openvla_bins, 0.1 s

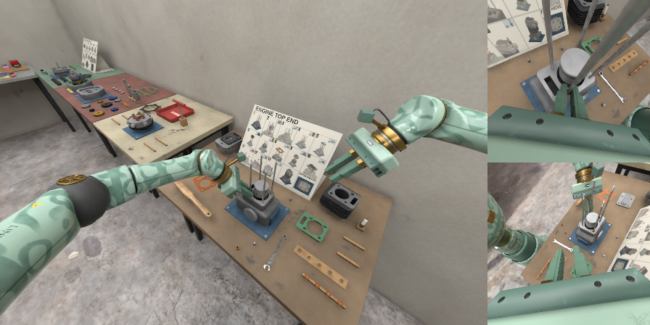R 229 29 468, -66 58 47, -7 -67 74, 19. L 20 107 657, 66 52 54, 9 66 -74, 9. Base. Head 0 41. Camera 640, 0 -75 -66

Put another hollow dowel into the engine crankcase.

130 132 133 128 136 133 76 127 127 128 128 128 128 44 128 128 128 128 128
